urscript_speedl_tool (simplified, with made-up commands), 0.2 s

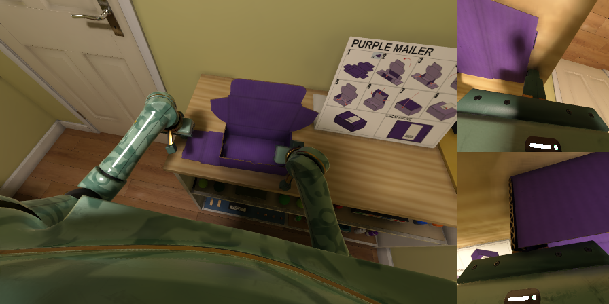R 202 545 304, 10 77 64, -99 -1 16, 9. L -163 557 372, 5 96 27, -99 0 16, 0. Base. Camera 571, 0 88 48, 100 0 0

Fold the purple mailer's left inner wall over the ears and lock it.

right: speedl(in_tool([0.000, 0.000, 0.000, 0.00, 0.00, 0.00]), a=5)
right: rq_move(255)
left: speedl(in_tool([0.002, -0.038, 0.004, 0.00, 0.00, 0.00]), a=5)
left: rq_move(254)
set_base([0.000, 0.000, 0.00])
